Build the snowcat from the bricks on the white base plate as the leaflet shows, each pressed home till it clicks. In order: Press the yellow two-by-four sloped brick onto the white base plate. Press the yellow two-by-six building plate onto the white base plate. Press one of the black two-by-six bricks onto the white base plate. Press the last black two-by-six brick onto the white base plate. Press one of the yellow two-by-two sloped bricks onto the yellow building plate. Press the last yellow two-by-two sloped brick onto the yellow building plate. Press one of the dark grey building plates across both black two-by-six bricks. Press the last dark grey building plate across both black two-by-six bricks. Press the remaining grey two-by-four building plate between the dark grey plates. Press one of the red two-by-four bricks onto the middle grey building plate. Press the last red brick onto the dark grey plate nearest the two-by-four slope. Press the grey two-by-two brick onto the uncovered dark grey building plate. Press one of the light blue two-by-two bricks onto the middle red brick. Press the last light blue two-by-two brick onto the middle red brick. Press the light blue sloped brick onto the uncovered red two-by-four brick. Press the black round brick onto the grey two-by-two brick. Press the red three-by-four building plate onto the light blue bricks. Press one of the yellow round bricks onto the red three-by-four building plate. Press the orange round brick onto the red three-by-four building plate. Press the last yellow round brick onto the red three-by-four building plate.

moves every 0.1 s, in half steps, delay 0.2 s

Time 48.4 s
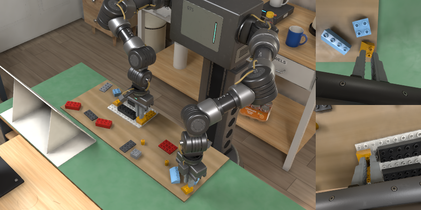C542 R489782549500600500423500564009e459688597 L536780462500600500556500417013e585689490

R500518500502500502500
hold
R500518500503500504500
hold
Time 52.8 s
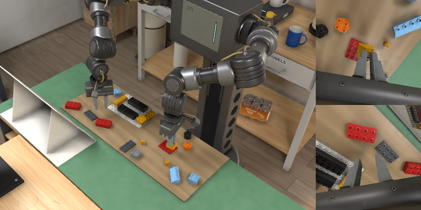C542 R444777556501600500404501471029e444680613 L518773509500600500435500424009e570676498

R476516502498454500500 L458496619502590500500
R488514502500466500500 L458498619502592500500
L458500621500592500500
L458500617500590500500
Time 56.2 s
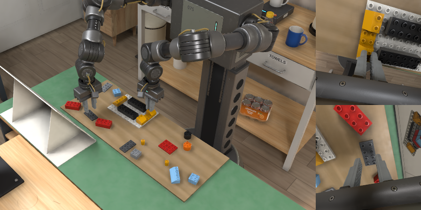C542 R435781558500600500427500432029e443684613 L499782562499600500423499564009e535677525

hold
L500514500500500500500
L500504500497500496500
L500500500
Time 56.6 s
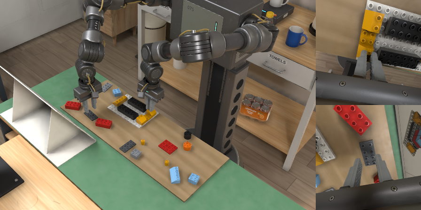C542 R435781558500600500427500432029e443684613 L499782562498600501423498564009e536678525

L500498500
hold
hold
hold
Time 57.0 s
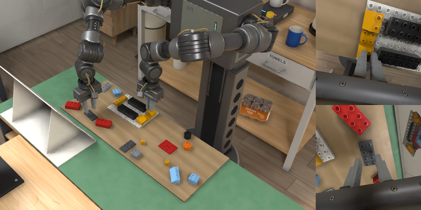C542 R435781558500600500427500432029e443684613 L499782562500600500423500564009e535677526

R500520500 L500500502500500500510
R502538500 L500500502500500500504
R502540500
R500526500
R500514500e494518503 L502498500
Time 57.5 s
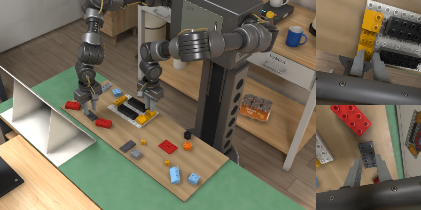C542 R435786558500600500427500432029e443688612 L499782562500600500423500564014e535677526

L502496500
L500496500
hold
hold
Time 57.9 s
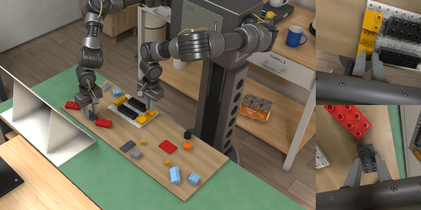C542 R435788558500600500427500432029e442690612 L499781562500600500423500564013e535677526

R500500500500500500471
hold
hold
hold
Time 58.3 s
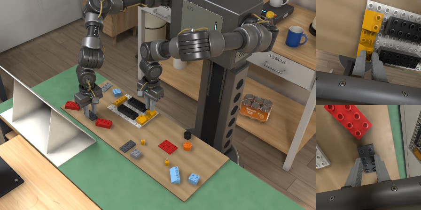C542 R435788558500600500427500432025e442690612 L499781562500600500423500564013e535677526

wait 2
R500482502 L500482500
R502462502500504500500 L499464496
R519446507500520500500 L490458475
R546448516500538500500 L479466451
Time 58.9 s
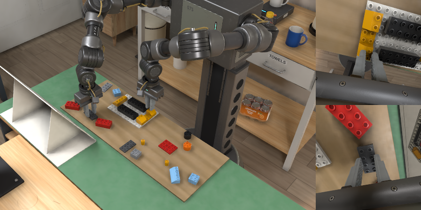C542 R435785558500600500426500433025e442687613 L499778561500600500423500564013e536674526

R576458527500560500500 L466482423500502500500
R595476534500574500500 L459496406500504500516e514498485
R606488538502584500500 L456508398e508506488
R606496538502584498500e500496502 L454510399500502500500
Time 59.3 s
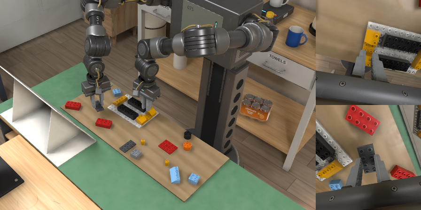C542 R449777563500600499406499465025e439683619 L493774548500600500424500565016e540672523

R596500536500584498500e509488492 L456512398500502500500
R583504530500584500500 L456512402498504500500e491534497
R563510523502582498500 L462514413e487542498
R544516517502574498500e506514487 L467518429498502502500e486546500
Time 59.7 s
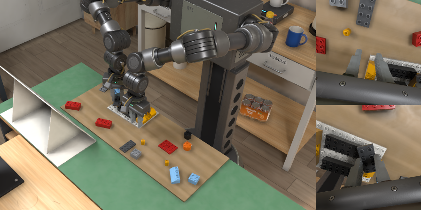C542 R468776570499600499403499523025e440682618 L484776527500600500425500566029e539676522

R524516508500558500500e508500488 L476520447500502500500e488542502
R511514506500542500500e506498491 L483520462500504500500e489536506
R505508503500522500500 L492516479
L496514489
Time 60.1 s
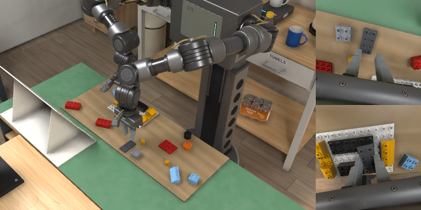C542 R474779572500600500421500561025e441684616 L479780515500600501427500568029e536685522

hold
hold
hold
hold
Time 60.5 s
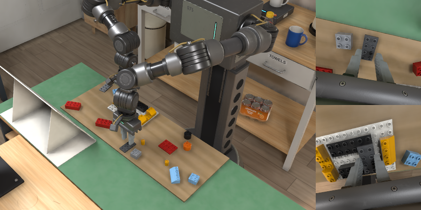C542 R474780572500600500423500564025e441684616 L478781514500600500427500568029e535687523

R500504500
R500508500
R500510500
R500510500
R502514500 L500500500
R500520500
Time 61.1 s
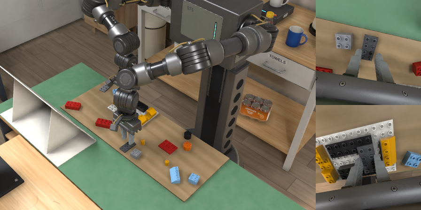C542 R474781572500600500423500564025e441685616 L478781514500600500427500568029e536686523

R500520500
hold
R500508500
R500500500
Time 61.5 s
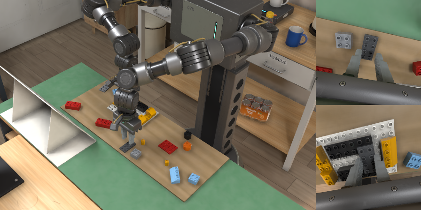C542 R474782572499600500423500564025e441686615 L478781514500600500427500568029e535687523

hold
hold
hold
hold
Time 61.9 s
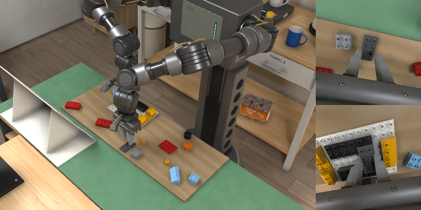C542 R474782572500600500423500564025e441686615 L478781514500600500427500568029e535687523

hold
R502500500500500500510 L500520500
R502500500500500500504 L498538500
L498540500e495538497
R500498500 L500526498e498530498
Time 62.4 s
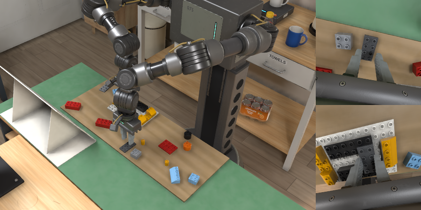C542 R474782572499600500423500564025e441686615 L478784514500600500427500568029e535689523

L502512498
R500496500
hold
R500498500 L500500500500500500471
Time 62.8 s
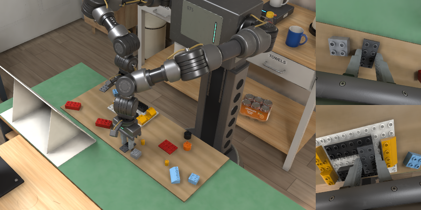C542 R474782572500600500423500564029e441686615 L478788514500600500427500568029e535693523

hold
hold
hold
hold
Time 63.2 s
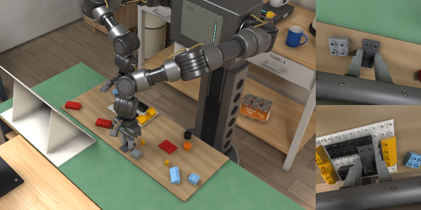C542 R474781572500600500423500564029e441685615 L478788514500600500427500568025e535693523

hold
R500480500 L500482500
R497462505500504500500 L501462504
R482458524500518500500 L503446518500498500500
R464468549500536500532 L509444541
R442486571500558498500 L513456571500498500500
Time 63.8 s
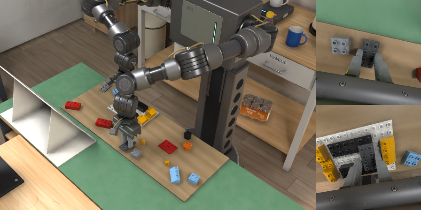C542 R473777572500600500424500565029e440682618 L478784514500600500427500568025e536688522

R430500586500576498500e446504597 L515472597500498500500
R425512591500584500500e449510602 L518486611
R426516588500584500500e457514601 L520490614500498500500
R437518578502584500500 L522494614500496500500
